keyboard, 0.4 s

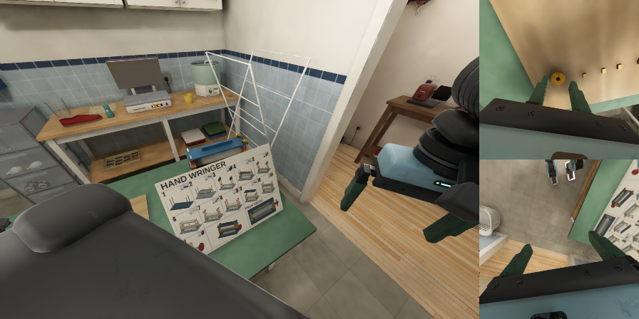R 246 246 143, 0 100 0, -89 0 46, 110. L -781 576 216, 0 100 -2, 0 -2 -100, 40. Base. Head 27 40. Camera 1439, 0 64 77, 100 0 0

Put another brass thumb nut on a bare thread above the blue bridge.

L> d4 f18 w3 i1 q1
